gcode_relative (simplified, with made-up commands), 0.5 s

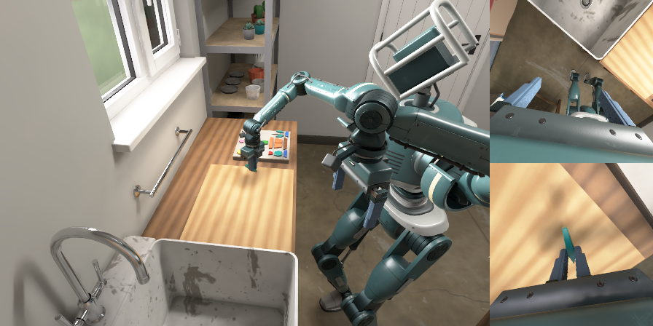R 402 -430 77, 0 0 -100, -86 -51 0, 15. L 381 239 451, 0 0 -100, 0 -100 0, 110. Base. Camera 713 625 887, -20 -79 -58, -96 27 -3

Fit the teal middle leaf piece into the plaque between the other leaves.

T1 G91 G1 X-33.9 Y-48.0 Z-0.2 A-0.3 B-0.1 C-20.5 S0.0
